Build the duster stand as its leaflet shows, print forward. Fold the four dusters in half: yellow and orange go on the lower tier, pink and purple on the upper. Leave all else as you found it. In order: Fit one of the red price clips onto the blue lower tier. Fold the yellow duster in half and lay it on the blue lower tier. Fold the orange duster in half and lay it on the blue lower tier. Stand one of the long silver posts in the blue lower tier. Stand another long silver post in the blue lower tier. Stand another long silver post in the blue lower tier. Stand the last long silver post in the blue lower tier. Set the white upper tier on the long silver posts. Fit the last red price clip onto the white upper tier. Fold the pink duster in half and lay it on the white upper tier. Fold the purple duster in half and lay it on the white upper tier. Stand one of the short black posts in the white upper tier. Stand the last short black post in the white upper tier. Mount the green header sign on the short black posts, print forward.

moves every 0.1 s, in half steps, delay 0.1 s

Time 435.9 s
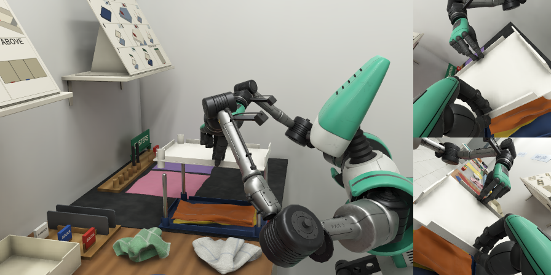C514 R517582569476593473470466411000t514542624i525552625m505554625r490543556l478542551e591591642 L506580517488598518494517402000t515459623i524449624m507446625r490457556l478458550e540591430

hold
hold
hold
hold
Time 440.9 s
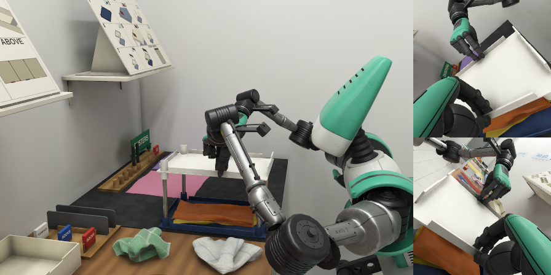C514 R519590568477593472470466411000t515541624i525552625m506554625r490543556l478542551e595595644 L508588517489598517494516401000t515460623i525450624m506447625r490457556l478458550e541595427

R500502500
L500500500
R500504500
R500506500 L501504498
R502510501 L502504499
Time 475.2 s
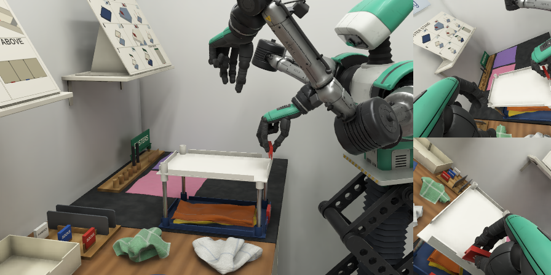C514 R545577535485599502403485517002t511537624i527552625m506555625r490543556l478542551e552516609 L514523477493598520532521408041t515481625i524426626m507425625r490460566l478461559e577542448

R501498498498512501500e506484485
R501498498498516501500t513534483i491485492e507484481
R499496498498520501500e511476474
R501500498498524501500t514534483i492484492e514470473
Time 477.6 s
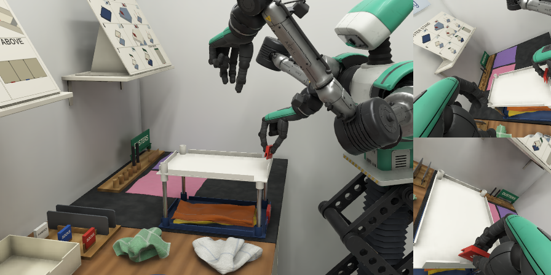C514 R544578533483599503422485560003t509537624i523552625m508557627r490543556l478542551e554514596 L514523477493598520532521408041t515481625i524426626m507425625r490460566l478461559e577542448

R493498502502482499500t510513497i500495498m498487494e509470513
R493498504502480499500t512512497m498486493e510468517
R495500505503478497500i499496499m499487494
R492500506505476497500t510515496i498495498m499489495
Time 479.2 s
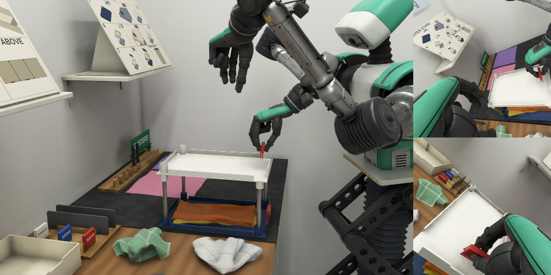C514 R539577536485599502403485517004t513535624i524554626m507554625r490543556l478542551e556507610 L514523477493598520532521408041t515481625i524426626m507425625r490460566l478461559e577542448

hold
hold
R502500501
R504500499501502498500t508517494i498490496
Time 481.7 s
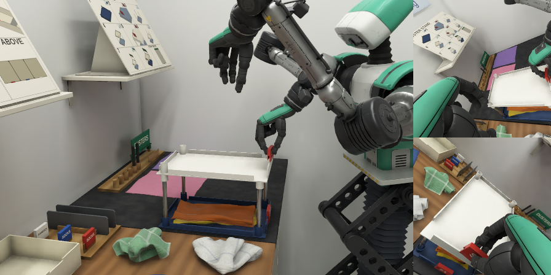C514 R544579534499600498402500521004t517535625i524554626m507553625r490543556l478542551e554510612 L514523477493598520532521408041t515481625i524426626m507425625r490460566l478461559e577542448

R500502500502492501500
R500500500502492501500
R502500501502494501500t504518494m499495497
hold
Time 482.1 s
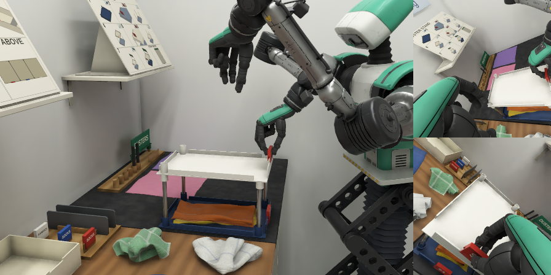C514 R544579535499600500401499514004t517535625i524554626m507553625r490543556l478542551e554511613 L514523477493598520532521408041t515481625i524426626m507425625r490460566l478461559e577542448

hold
hold
R500500500
R500504500
R500508500
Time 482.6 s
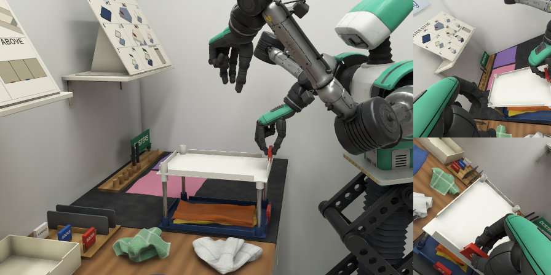C514 R544579535499600500401499513004t516535625i524554626m506553625r490543556l478542551e554511613 L514523477493598520532521408041t515481625i524426626m507425625r490460566l478461559e577542448

R500508500
R500508500
R500510500
R500508500
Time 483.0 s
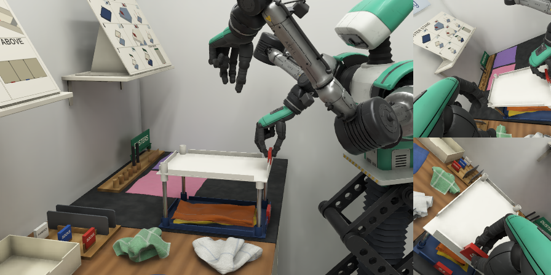C514 R544581535499600500401499513004t516535625i524554626m506553625r490543556l478542551e554511613 L514523477493598520532521408041t515481625i524426626m507425625r490460566l478461559e577542448

R500506500
hold
hold
hold
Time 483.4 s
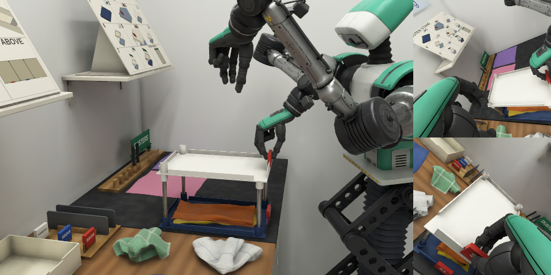C514 R544582535499600500401499513004t516535625i524554626m506553625r490543556l478542551e554512612 L514523477493598520532521408041t515481625i524426626m507425625r490460566l478461559e577542448

R502500501t503517494
R502504501
R500506500
R500508500
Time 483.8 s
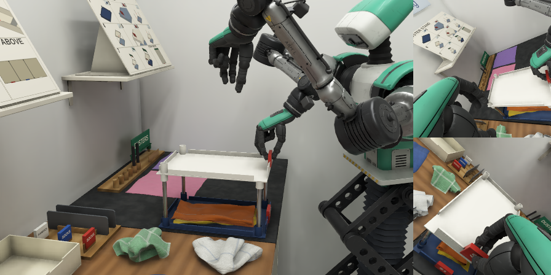C514 R544583535499600500401499513004t516535625i524554626m506554625r490543556l478542551e554512612 L514523477493598520532521408041t515481625i524426626m507425625r490460566l478461559e577542448

R500506500
R500506500e501498498
Re502492499
hold
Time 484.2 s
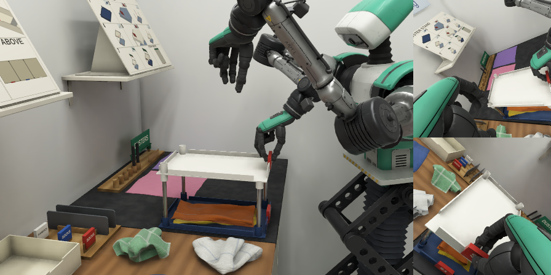C514 R544584535499600500401499513004t516535625i524554626m506553625r490543556l478542551e553513612 L514523477493598520532521408041t515481625i524426626m507425625r490460566l478461559e577542448

hold
R499504502
R499508502
R501510502
R501510502m500496499
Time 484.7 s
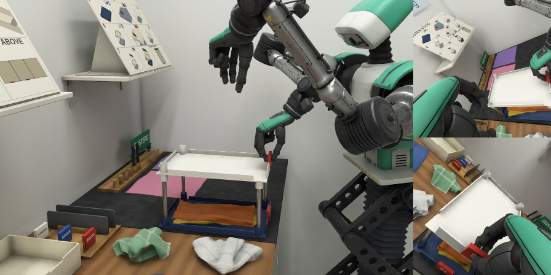C514 R544584535499600500401499513004t516535625i524554626m506553624r490543556l478542551e554512612 L514523477493598520532521408041t515481625i524426626m507425625r490460566l478461559e577542448

hold
R499510502
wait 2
R500512500
R500514500
hold
R499516502
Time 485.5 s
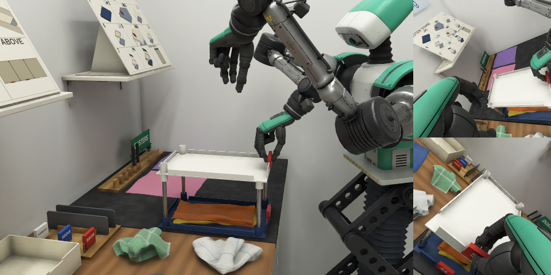C514 R544584534499600500401499513004t516535624i524554626m507554625r490543556l478542551e554512612 L515522477493598520532521408041t515481625i524426626m507425625r490460566l478461559e577542448

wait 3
R501510502
R501508502
R499504502
R499500502
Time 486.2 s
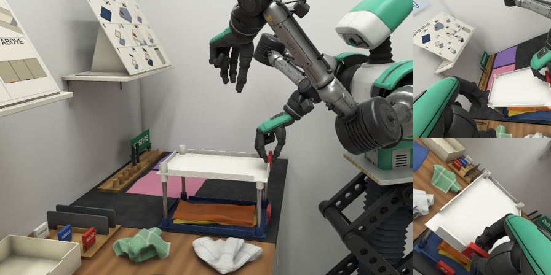C514 R544585535499600500401499513004t517535624i524554626m507554625r490543556l478542551e554512612 L514522477493598520532521408041t515481625i524426626m507425625r490460566l478461559e577542448

R500496500
R500494500
R500492500
R499492502
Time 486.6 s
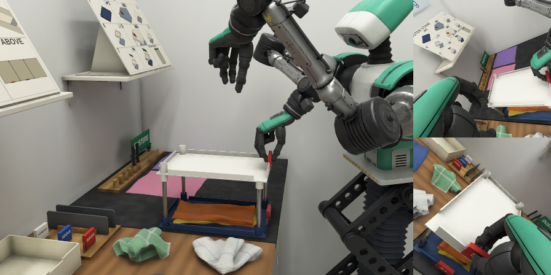C514 R544584535499600500401499513004t517535624i524555626m507554626r490543556l478542551e554512612 L514523477493598520532521408041t515481625i524426626m507425625r490460566l478461559e577542448

hold
hold
hold
Rt503527488i496485493m498489494r500499501
R500502500t505539479i494478489m498483490
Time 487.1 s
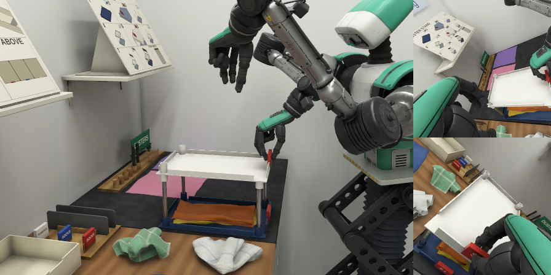C514 R544583535499600500401499513004t517535624i524555626m507554626r490543556l478542551e554512612 L514523477493598520532521408041t515481625i524426626m507425625r490460566l478461559e577542448

R502504501t506541477i494477488m498482489
R502506501r499501499
R500506500t506541477i494477488
R500504500
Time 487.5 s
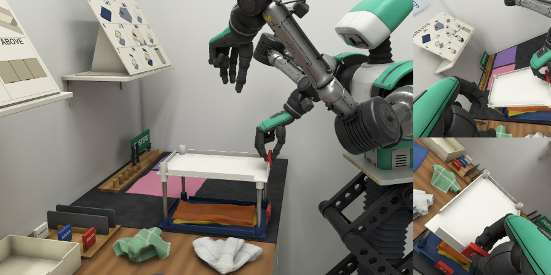C514 R544584535499600500401499513002t517536624i524554626m507553625r490543556l478542551e554512612 L514523477493598520532521408041t515481625i524426626m507425625r490460566l478461559e577542448

hold
hold
hold
R500504500
R500508500
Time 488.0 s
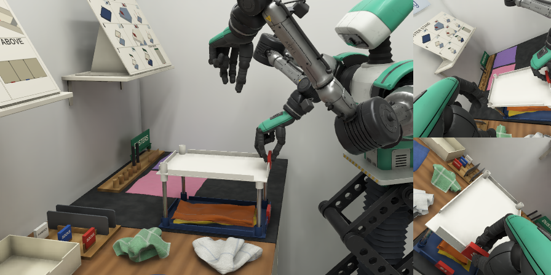C514 R544584535499600500401499513002t517537624i524554626m507553625r489543556l478542551e554512612 L514523477493598520532521408041t515481625i524426626m507425625r490460566l478461559e577542448

R500510500
R500512500
hold
hold
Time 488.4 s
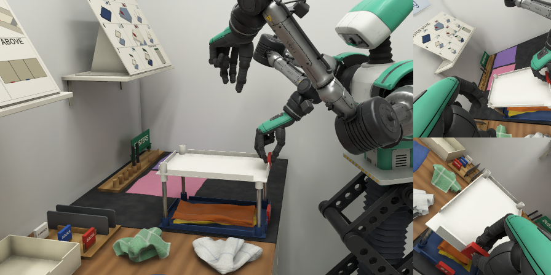C514 R544585535498600500401499513002t517537624i524554626m507553625r489543556l478542551e553513612 L514522477493598520532521408041t515481625i524426626m507425625r490460566l478461559e577542448

hold
R501512502t505540477
R501516502
R502518501
hold
R499520502i495478489m498481488
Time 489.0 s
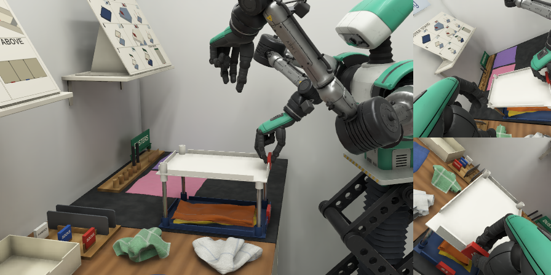C514 R544585534498600499401498513002t516537624i524554626m507553625r489543556l478542551e553513612 L515522477493598520532521408041t515481625i524426626m507425625r490460566l478461559e577542448

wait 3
R501522502
R501524502
R501526502
R501528502
hold
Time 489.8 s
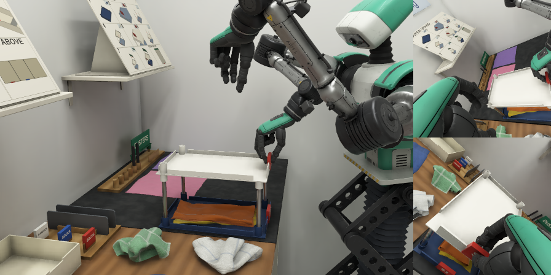C514 R544586534498600499401498513002t516537624i524554626m505553625r489543556l478542551e553513612 L515522477493598520532521408041t515481625i524426626m507425625r490460566l478461559e577542448

hold
R499524502
R499520502
R499516502
R501510502
R501504502
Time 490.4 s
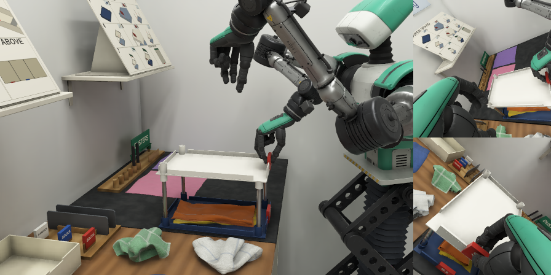C514 R544586534498600499401498513002t516537624i524554626m505553625r489543556l478542551e553513612 L515522477493598520532521408041t515481625i524426626m507425625r490460566l478461559e577542448

R501500502
R499496502
R500494500
hold
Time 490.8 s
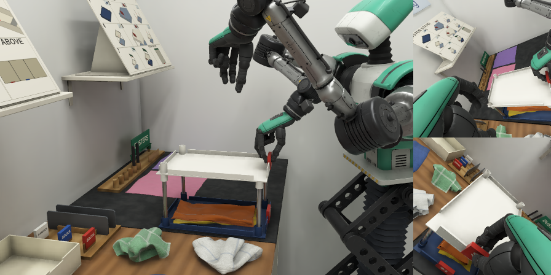C514 R544585535499600500401499513002t516537624i524555626m505553625r489543556l478542551e553513612 L514523477493598520532521408041t515481625i524426626m507425625r490460566l478461559e577542448

hold
hold
R500502500
R502504501
R502506501
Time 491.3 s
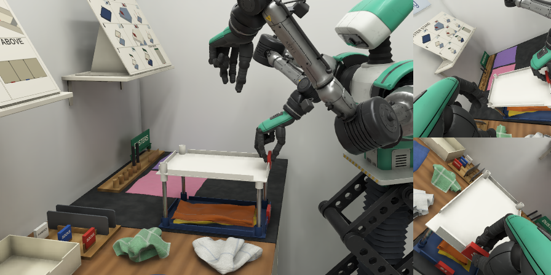C514 R544585535499600500401499513002t516537624i524555626m505553625r489543556l478542551e553513612 L514522477493598520532521408041t515481625i524426626m507425625r490460566l478461559e577542448

R502508501
hold
hold
Rt503531485i496483492m500485491
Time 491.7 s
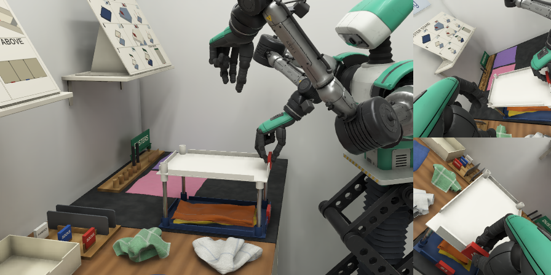C514 R545585535499600500401499513002t516537624i524555626m505553625r489543556l478542551e553513612 L514522477493598520532521408041t515481625i524426626m507425625r490460566l478461559e577542448

Rt501511496i499494498m500495497
Rt500499500i500501500m501500500
Rt501499500m502501500
R499502502t500499500i500502500m500502500
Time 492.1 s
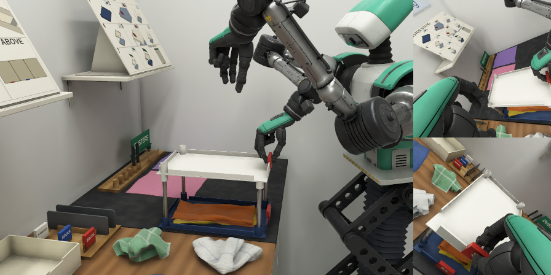C514 R545585535499600500401499513005t516535624i524555626m505554625r489543556l478542551e553513612 L514522477493598520532521408041t515481625i524426626m507425625r490460566l478461559e577542448

Rt500499500i500502500m500502500
Rt500497500i500504500m500504500
Rm500503500
Ri500504500m500504500r500499502l500499502
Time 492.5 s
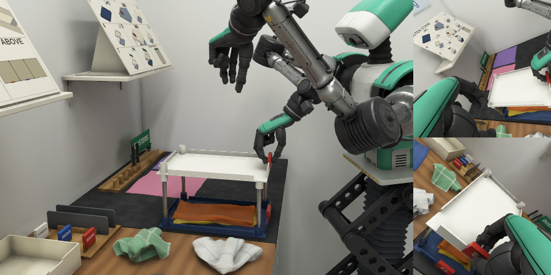C514 R544586535499600500401499513010t516533624i524558626m505557625r489543556l478542551e553513612 L514523477493598520532521408041t515481625i524426626m507425625r490460566l478461559e577542448

Rt499497500i500505500m501505500r500498503
R500498500t499498500m501505500r500498506l501498505
Ri500502500r500500504l500499503
Rt500498500i500502500m500503500r500500503
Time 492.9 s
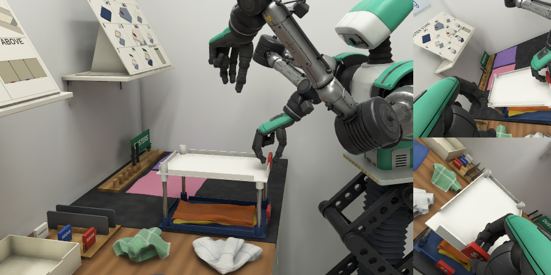C514 R544586535499600500401499513019t515530624i524564626m506563625r490541559l478540554e553513612 L514522477493598520532521408041t515481625i524426626m507425625r490460566l478461559e577542448

R500498500t500496500i500504499m500504500r500500502l500500502
Rr500500502
Ri500502500r500500502
Rt500498500i500502500m500503500r500500502l501500502
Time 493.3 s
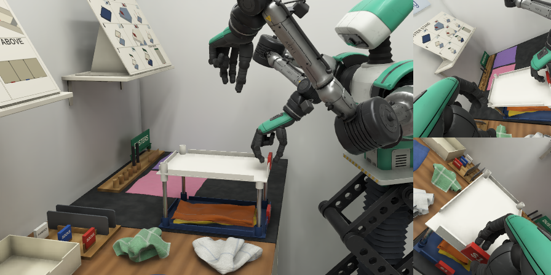C514 R544585535499600500401499513026t515526624i524567625m506567625r490541563l478540557e553513612 L514523477493598520532521408041t515481625i524426626m507425625r490460566l478461559e577542448

Rt500498500i500502500
Rr500499501
Rr500499501
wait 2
R502486501
R502472501e507482506
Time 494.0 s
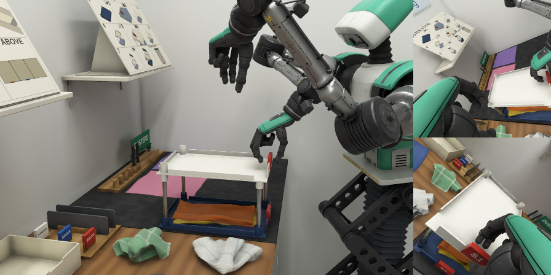C514 R544585535499600500401499513031t515524624i524570625m506570625r490540566l479539559e553513612 L514523477493598520532521408041t515481625i524426626m507425625r490460566l478461559e577542448

R500458500
R500452500t500498500i500502500m500502500
R497460503500496500500
R494472507500492500500t500497500i500503500m500503500
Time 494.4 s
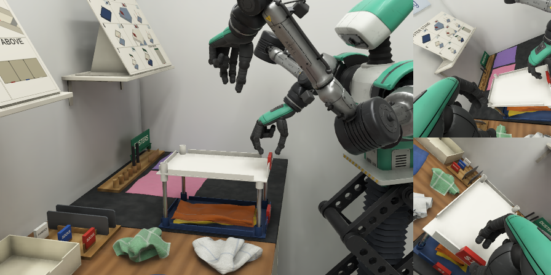C514 R544578535499600500401499513032t515524624i524570625m506570625r490540566l479539559e555510613 L514523477493598520532521408041t515481625i524426626m507425625r490460566l478461559e577542448

R491484518501486498500t500495500i500505500m500505500
R485488531501484498500t500497500i500502500m500502500
R479492548501482498500t500493500i500506500m500507500
R473492563500480500500t500497500i500502500m500502500e520504588
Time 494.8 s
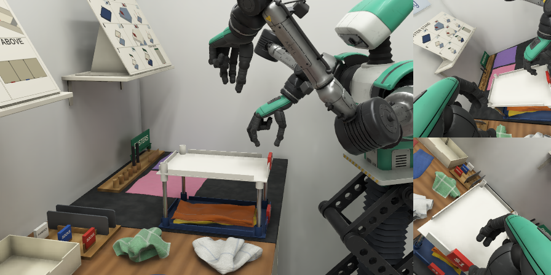C514 R542574538500600500400500505041t515519624i524575625m506575625r490540566l479539559e556509621 L514523476493598520532521408041t515481625i524426626m507425625r490460566l478461559e577542448

R466494580500480500500t500493500i500507500m500507500e530510605
R462494589501482498500t500498500i500502500m500501500e538520616
R463496592499484498500t500493500i500507500m500506500e545528609
R464498588501486498500t500498500i500501500m500501500e548530598
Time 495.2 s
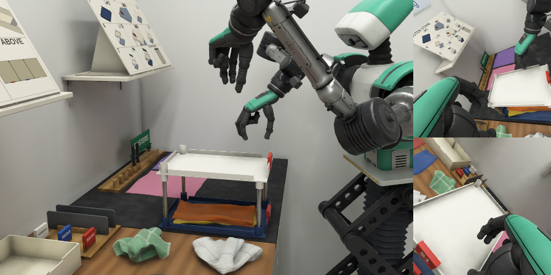C514 R535572553500600500400500491052t515513624i524580625m506581626r490540566l479539559e561511641 L514523477493598520532521408041t515481625i524426626m507425625r490460566l478461559e577542448

R469500579500488500500t500493500i500506500m500507500e549526579
R471498569500490500500t500498500i500501500m500502500
R477498554500492500500t500493500i500507500m500507500
R483500539
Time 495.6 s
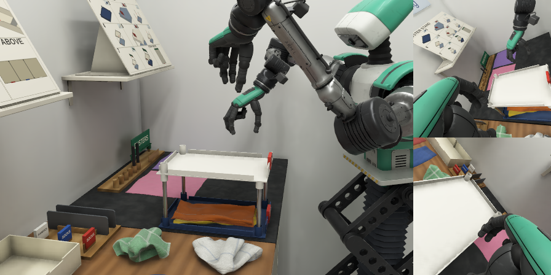C514 R528572570500600499402500481062t515508624i524585625m506586626r490540566l479539559e571517659 L514522477493598520532521408041t515481625i524426626m507425625r490460566l478461559e577542448

R492500521500498500500
hold
R500500500
hold
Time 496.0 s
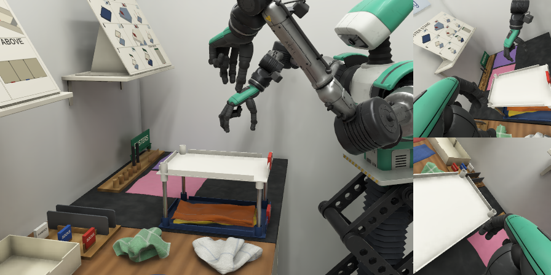C514 R526572576500600499402500479072t515503624i524590625m506590626r490540566l479539559e575519664 L514523477493598520532521408041t515481625i524426626m507425625r490460566l478461559e577542448

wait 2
Rt500499500i500501500m500501500
Rt500496501i499505501m500503500r500500503l500499501
Rt500491500i498508501m499508500r500501525l502496513
Rt501488499i497512499m498512500r497526550l499509538
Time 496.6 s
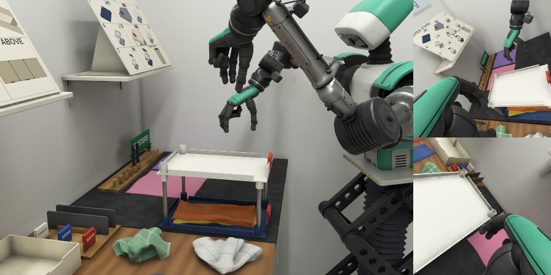C514 R526572575500600499402500479078t514500625i523594626m506592626r490540568l479539560e574519664 L514523477493598520532521408041t515481625i524426626m507425625r490460566l478461559e577542448

Rt501489498i498509498m498512499r496559550l495542547
Ri499506498r497558529l491562530
Rm499504500r501535507l494551506
Rr501516498l499524494
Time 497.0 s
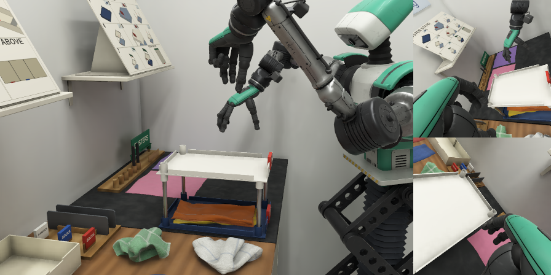C514 R526572575500600499402500479096t515488623i521605624m504605625r486595624l472587610e574519664 L514523477493598520532521408041t515481625i524426626m507425625r490460566l478461559e577542448

Rr501509498l501510495
Rl500507496 Li500499500
Lt500504500i500494500m500497500r500500502
Lt500514501i499484501m499489501r500503513l501503507
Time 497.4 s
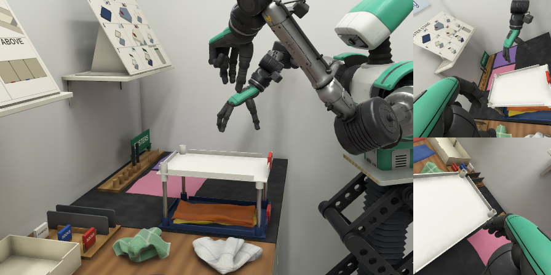C514 R526572575500600499402500479096t515488623i521606624m504606625r488606622l472604603e574519664 L514523477493598520532521408041t515481625i524425626m507425625r490460566l478461559e577542448

Lt500524500i498477500m498478501r498486542l501499528
Lt500525498i497479499m498475500r497455553l497473546
Lt500518497i498487498m498480499r497440539l492443538
Lt500509498i499492498r499449513l492444516
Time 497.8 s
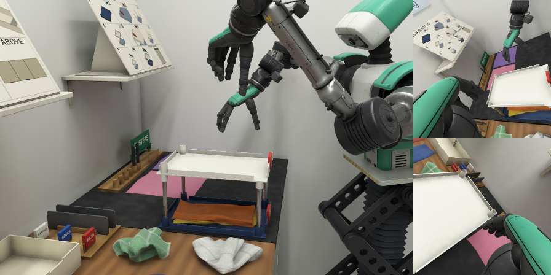C514 R526572575500600499402500479096t515488623i521606624m504606625r488607622l472605602e574519664 L514523477493598520532521408092t515507624i522399626m505401626r488434618l477449601e577542448

Lr500476500l497464496
Lr500488498l500484493
Lr500494499l500490495
Ll499493496
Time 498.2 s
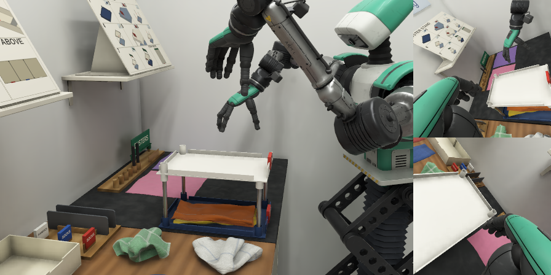C514 R526572575500600499402500479096t515488623i521606624m504606625r488607622l472605602e574519664 L514523477493598520532521408096t515513623i521394624m504394626r487396622l473401605e577542448

hold
hold
hold
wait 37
R489500503500498500500
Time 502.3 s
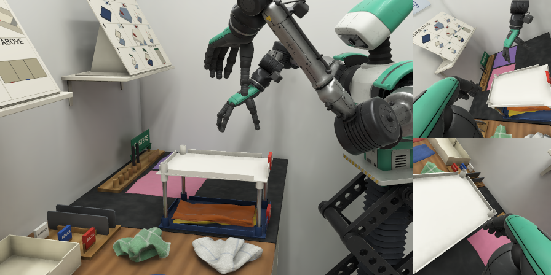C514 R526572575500600499402500479096t515488623i521606624m504606625r488607622l472605602e574519664 L514523477493598520532521408096t515513623i521394624m504394626r487393622l472396602e577542448

R477500508t500501501i500499501m500498500r500499500l500499501
R462500517500496500500i500500501m500499500
R451500522500494500500i500499501m500499500
R437500527500492500500e501504502
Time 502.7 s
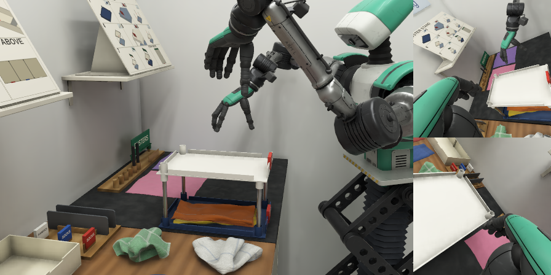C514 R520572578500600500403500477096t515489623i521606624m504605625r488606622l472604602e575520664 L514523477493598520532521408096t515513623i521394624m504394626r487393622l472396602e577542448

R427502532502490501500t500501501i500498501m500498500r500499500l500499501
R421504539502488501500
R418508542500488500500t500502501i500498501m500498500r500498500l500499501
R422508545500488500500
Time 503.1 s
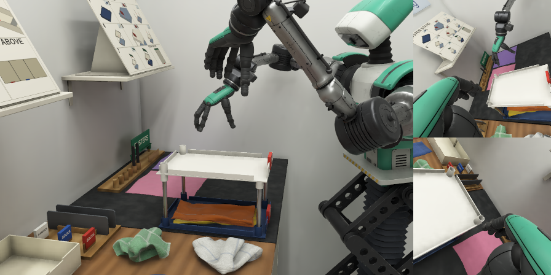C514 R505573585501600501405501470096t515490623i521603625m504604625r488605622l472603603e574522664 L514523477493598520532521408096t515513623i521394624m504394626r487393622l472396602e577542448

R430510545500488500500t500502501i500499500m500498500r500498500
R442514547499484502500t500506501m500499500l500499500
R452522547499482502500t499502500i500499500m500498500r500498500l500499500
R459540553499478502500t499504501i500498501e502518507
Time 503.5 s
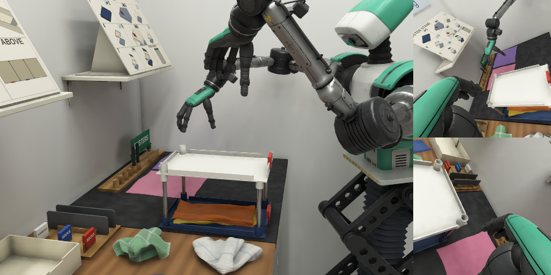C514 R491576594501600500408501460092t516495625i521601625m504602625r488602622l472600605e573525664 L514523477493598520532521408096t515513623i521394624m504394626r487393622l472396602e577542448

R462558556500476500500t500509501i500494501m500496500r500498500
R466574559500474500500t500501500i500499500m501500500
R472586557500474500500t500506500i500498500m500499500r500498500l499502499
R480592553499474502500t500496499i500502499m500499500
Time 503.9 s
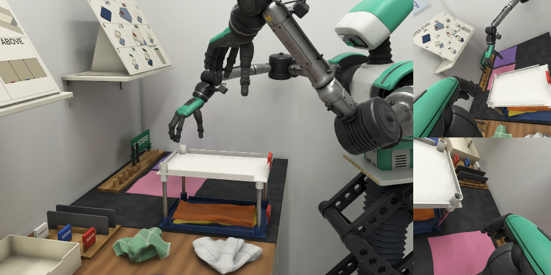C514 R483589606501600500417501445085t515499625i521598626m504600625r488600622l473597606e573531665 L514523477493598520532521408096t515513623i521394624m504394626r487393622l472396602e577542448

R486592546499474502500t500507501i500496501m500496500
R494592538500474500500t500494499i500501499m500499500
R499588529502476501500e489536489
R501580521502480501500
